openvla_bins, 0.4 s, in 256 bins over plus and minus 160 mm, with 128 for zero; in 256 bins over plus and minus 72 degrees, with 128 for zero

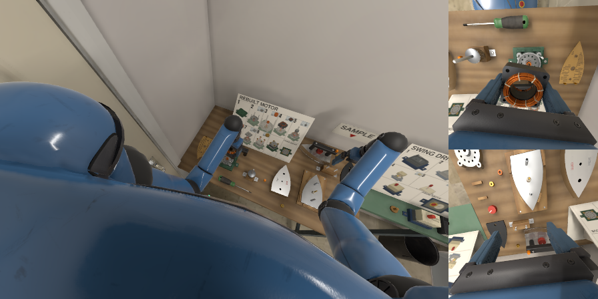R 571 79 736, 0 46 89, -91 -37 19, 94. L 38 0 834, 1 46 89, -80 -53 28, 78. Base. Camera 903, 0 -45 -89

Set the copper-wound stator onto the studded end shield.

128 128 128 128 128 128 255 115 141 154 128 119 111 181 128 128 128
